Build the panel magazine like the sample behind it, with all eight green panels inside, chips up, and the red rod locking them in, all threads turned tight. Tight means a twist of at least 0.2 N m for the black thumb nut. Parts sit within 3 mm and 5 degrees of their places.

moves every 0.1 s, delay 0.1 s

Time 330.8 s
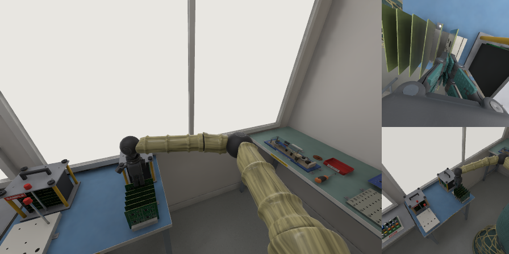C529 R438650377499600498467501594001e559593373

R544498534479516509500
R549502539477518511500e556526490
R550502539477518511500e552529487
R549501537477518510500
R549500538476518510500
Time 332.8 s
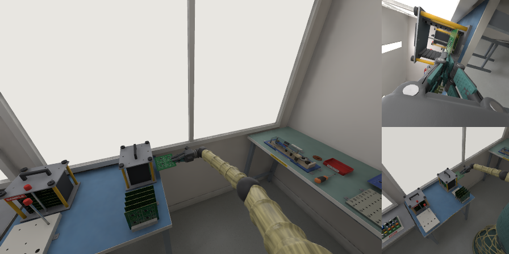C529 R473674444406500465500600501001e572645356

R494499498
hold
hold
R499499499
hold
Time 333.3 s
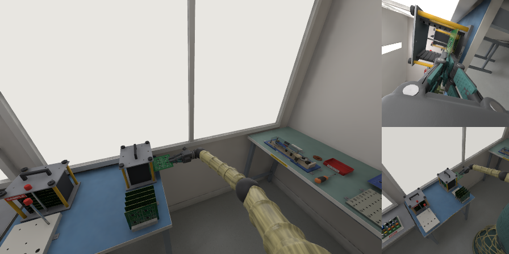C529 R469674443406500466500600501001e571646356

R499499499
R499499499
R499499499
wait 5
R494500497500500501500
R488500495500500502500
R485500494
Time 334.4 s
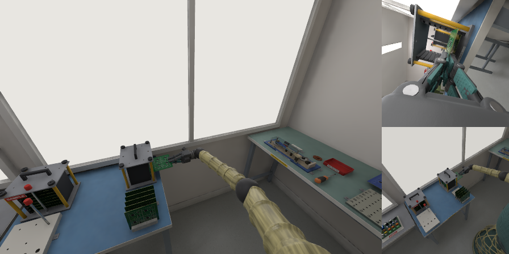C529 R467674442406499465499600501001e571646356

R486500495
R487500495
R489500495
R493500497
hold
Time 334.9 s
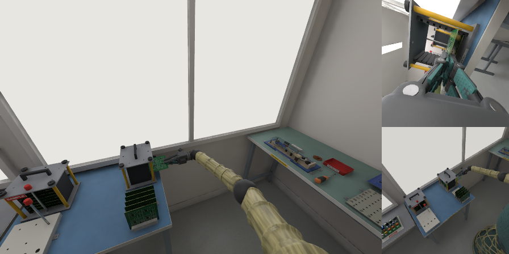C529 R461674440406498466498600501001e568647355

hold
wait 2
R492499497
R483499493
R472500489
R468500488
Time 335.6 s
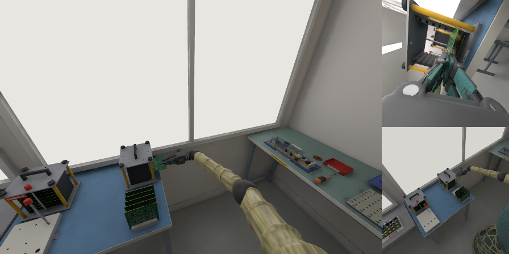C529 R457674438406499465498600501001e567648355

R472499489
R481499492
R491500496
R497500499500500501510
R500500500500500500503
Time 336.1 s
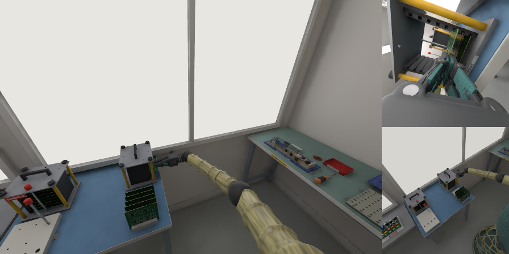C529 R445674434406498466498600501001e562650354

R503499501
R519499507500500500500
R532499512
R526495510
R508491503
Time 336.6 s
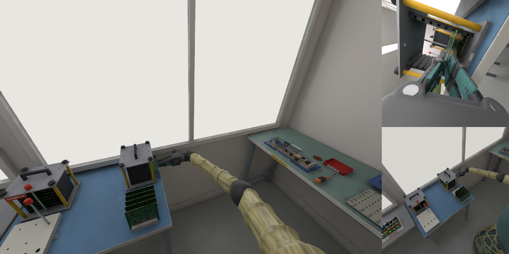C529 R452674437406498466498600501008e565649355

R489492495
R477497491
R472500489
R473500490
R475500490
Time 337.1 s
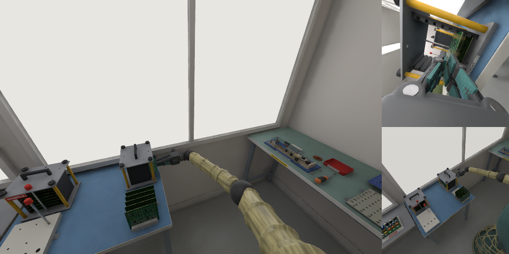C529 R447671435406498465498600500008e564649355

R479499491
R485500494
R490500496
R494500498
hold
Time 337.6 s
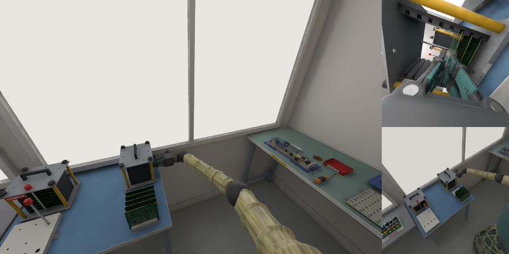C529 R437671431406498465498600500008e560650354

hold
hold
R506500501
R517500505
R530500510
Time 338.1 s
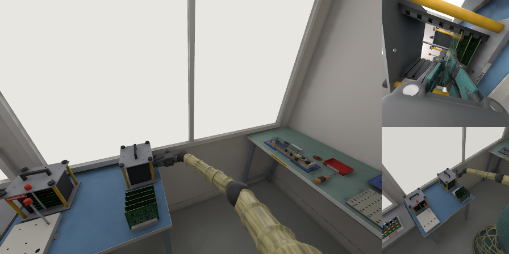C529 R439671432406498465498600500008e560650354

R538497509502498499505
R540489493510493496500
R538479475517487492500
R536472462522482490500
R533469457525480488500
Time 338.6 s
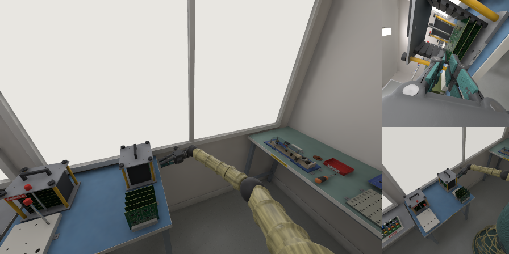C529 R458666427412512455505598517013e576645355

R524472454528478487500
R512474453529477487500
R495477454530476486500
R481481456530476486500
R471483457530476485500e476461519
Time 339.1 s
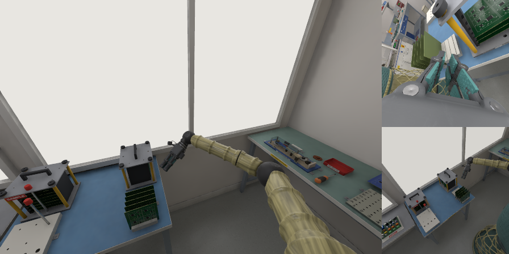C529 R464652404441558444509574567013e593624360

R468484459530476485500e468461519
R468484460530476486500e463460518
R468484460529477487500e460458516
R468484460529478487500e454457514
R470484462528479487500e451458511
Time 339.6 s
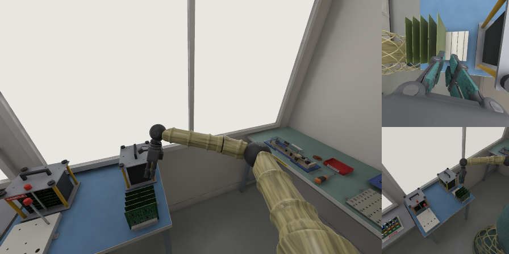C529 R448644382481594470487527595013e578603370

R475489469523482489500e455466507
R481495477517487492500e465478503
R490505488509493496500
R497512496503497498500
R501512499
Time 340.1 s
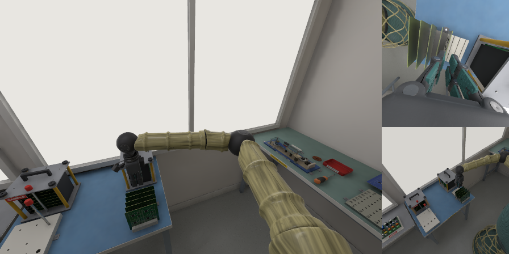C529 R438644370500600500466500594013e559589373

hold
hold
hold
hold
hold
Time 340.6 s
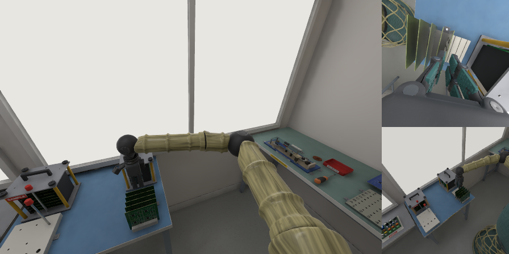C529 R438645370500600500465500594013e558590373

R500500501
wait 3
R500500500
hold
hold
R500508500
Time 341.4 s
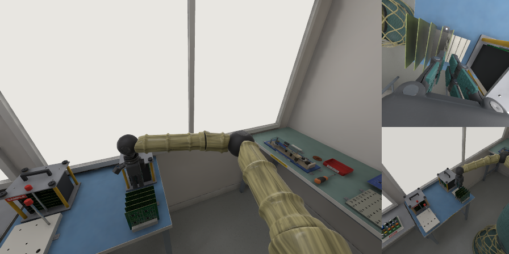C529 R438645370500600500465500594013e558591373

R500516499
R500522499
R500523500
R500520500
R500516499
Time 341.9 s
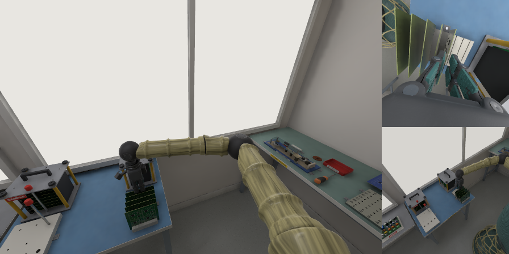C529 R438655370500600500465500594013e558594373

R500509499
hold
hold
R499499500500500501487
Re501503500
R500500500
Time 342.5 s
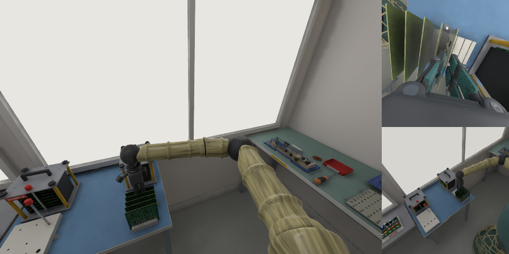C529 R438658370500600500465500594012e558596372

hold
hold
hold
R500490501
R501481502
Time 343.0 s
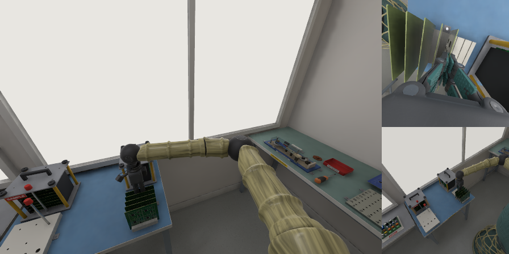C529 R438657370500600499466500594001e559596372

R507477506497503501500
R516481513493506503500e522501499
R531491525486511507500e543515495
R543503535480515509500e555525491
R548509539477518510500e558529487
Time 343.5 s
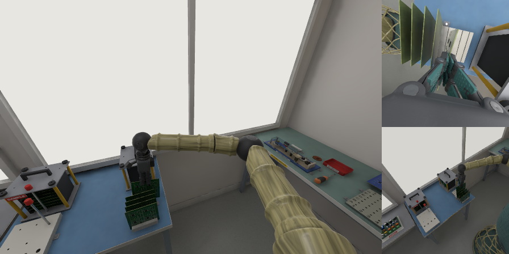C529 R448650378492599486477512596001e569597372

R548510539477518510500e553528485
R546508539478517510500e547524484
R546508538478517510500e541524483
R546508539478518510500e535524483
R546508539478518510500
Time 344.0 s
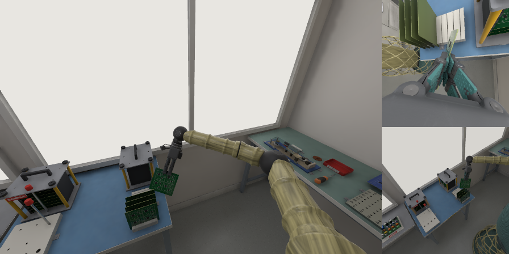C529 R473654398464581454501550587001e595610364

R546508539477517510500
R544508540477518510500
R534510543475520511500
R521514547473521512500
R497517547472522513500
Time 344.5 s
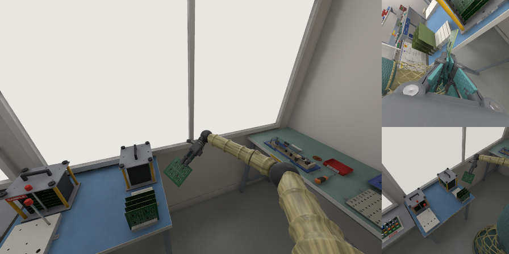C529 R495658421432546444512583554001e606622356

R474519545473522513500
R458520540475520511500
R452519534477518510500e444532501
R454514521483514508500e453531496
R460508508490509504500e469524494
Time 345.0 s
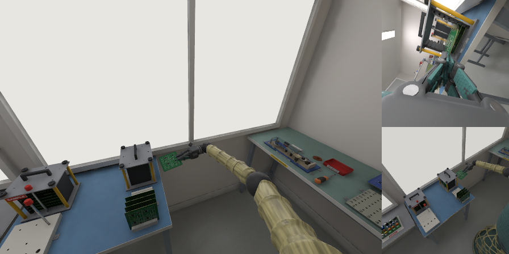C529 R481668443408505461502600507001e583638358

R469502499495504502500
R476500494
R485499495
R494499497
hold
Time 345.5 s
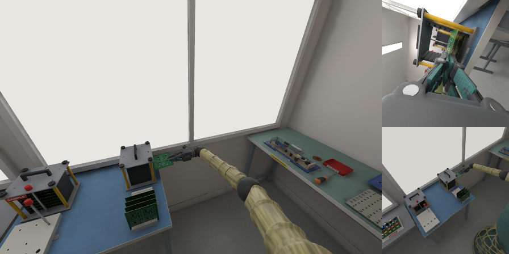C529 R469670443406500465499600500001e573645356

hold
hold
hold
R498499499
hold
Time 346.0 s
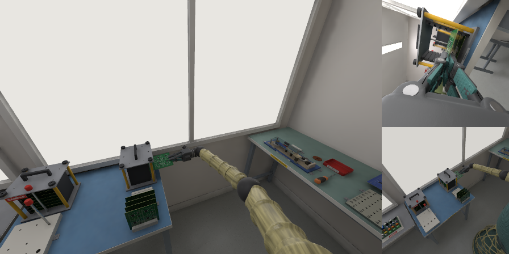C529 R469670443406500465499600501001e573645356

R499499499
hold
hold
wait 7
R494500497500501501500
R489500495
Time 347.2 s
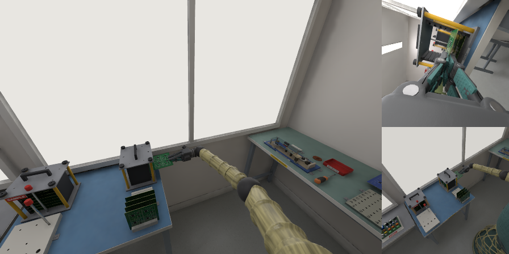C529 R469670443406500465499600501001e573645356

R486500494
R486499495
R486500495500500501500
R489500495
R493500497
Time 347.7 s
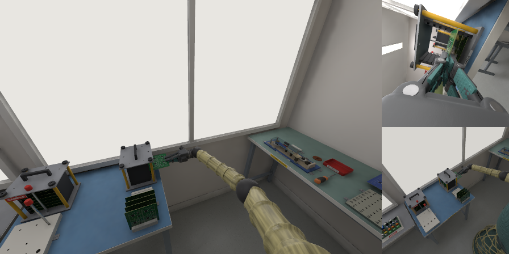C529 R462670440406499466498600501001e571646355

R498499499
hold
hold
R492500497
R483500493
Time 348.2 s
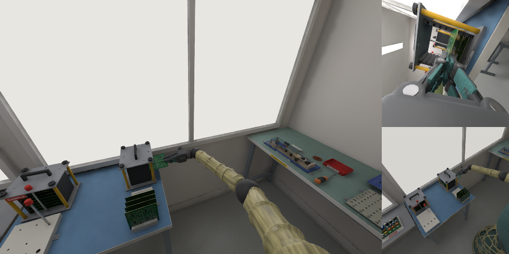C529 R461670440406498466498600501001e571647355

R472500489
R468499487
R471499489
R481500493
R491500496
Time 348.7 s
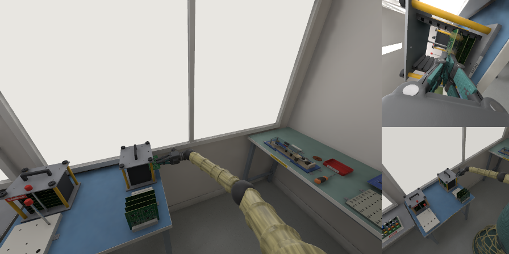C529 R448670435406498466498600501001e566649355

R497499498500500500510
R500499500500500500503
R503499501
R518500506
R532499512
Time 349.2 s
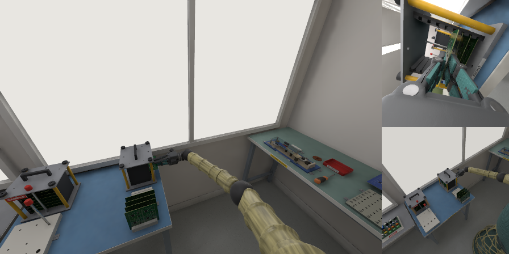C529 R446670434406498466498600501008e565649355

R527495510
R508491503
R489493495
R477497491
R472500489
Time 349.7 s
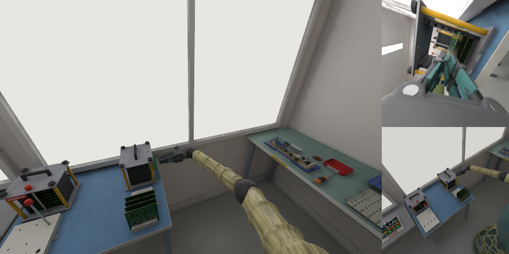C529 R453667437406498466498600501008e569647355

R472500490
R475500491
R479499492
R485499493
R489500495
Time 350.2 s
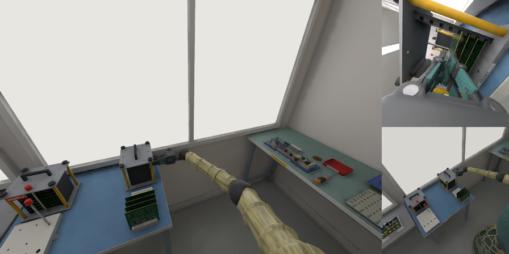C529 R440667432406498466498600501008e563649355

R494500498
hold
hold
R507500502
R518500506
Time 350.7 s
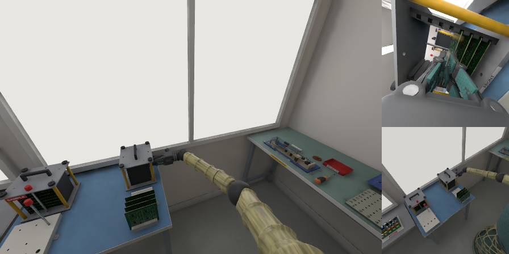C529 R437667431406498466498600501008e562649355

R531499510
R538497507502498499505
R540491490510493495500
R538482471517487492500
R538476458522483490500
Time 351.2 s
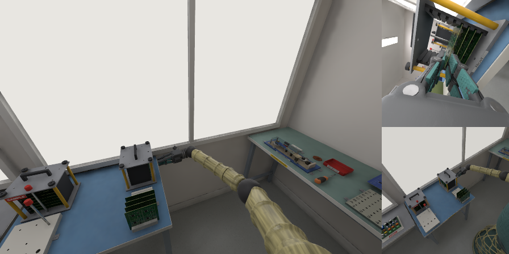C529 R455665430408506460502599510013e573646355

R535476453524481489500
R526477450527478487500
R514478450528476486500
R497480451530476486500
R483484452530476486500
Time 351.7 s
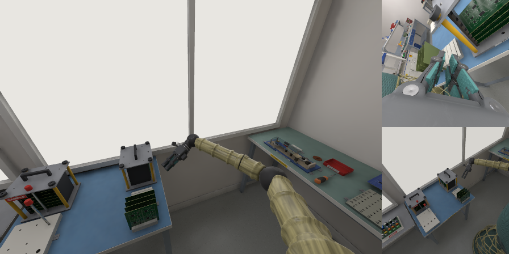C529 R468653405433548444511582557013e596629357

R473486454530476485500e477463519
R469486456530476485500e467464520
R468486457530476486500
R469486457529477486500
R470486457529477486500
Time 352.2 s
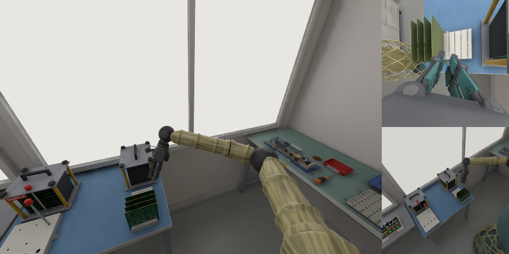C529 R454646382473589462494537593013e586609367

R470487459529478487500
R475491467523482489500e454469508
R482496475517487492500
R491506486509493496500
R497512495503497498500
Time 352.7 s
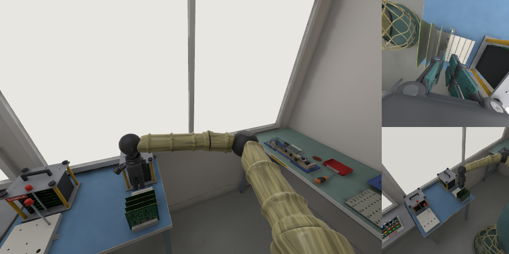C529 R441642364499600499467500594013e563591373

R500510499
hold
R500500500
hold
hold
